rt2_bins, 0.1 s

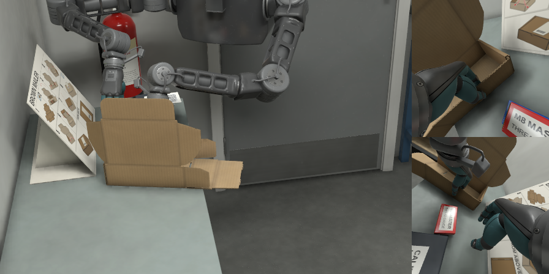R 502 -207 913, 0 0 -100, 99 17 0, 51, tips 15 14 124, 21 79 125, 4 80 125, -13 80 122. L 598 -62 859, -7 0 -100, -100 0 7, 0, tips 16 -40 124, 20 -53 126, 5 -51 124, -13 -48 122. Base. Camera 2157 675 1897, -81 -29 -51, -31 95 -5

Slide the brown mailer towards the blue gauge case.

0 128 128 132 128 128 128 112 128 128 128 128 128 128 128 128 128 128 128 128 128 128 130 128 128 128 255 127 138 131 128 122 130 128 126 129 128 126 129 128 128 128
